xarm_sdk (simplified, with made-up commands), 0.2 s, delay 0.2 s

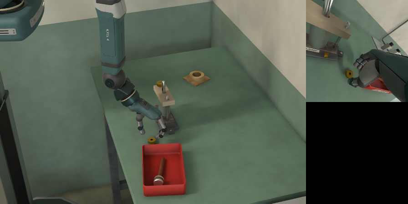R 512 -134 47, -1 0 -100, 95 -31 -1, 41, tips 15 19 125, 24 74 125, 6 75 125. Base. Camera 577 -1511 1090, -3 83 -55, 100 1 -4
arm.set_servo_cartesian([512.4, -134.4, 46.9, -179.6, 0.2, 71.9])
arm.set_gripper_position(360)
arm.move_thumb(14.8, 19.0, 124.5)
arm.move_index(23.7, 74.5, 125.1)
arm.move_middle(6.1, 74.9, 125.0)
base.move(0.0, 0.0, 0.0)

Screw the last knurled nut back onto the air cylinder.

arm.set_servo_cartesian([512.9, -134.1, 17.8, -179.7, 0.1, 72.0])
arm.set_gripper_position(262)
arm.move_thumb(14.8, 25.6, 123.5)
arm.move_index(23.7, 70.4, 125.1)
arm.move_middle(6.1, 70.9, 125.0)
base.move(0.1, 0.0, 0.0)
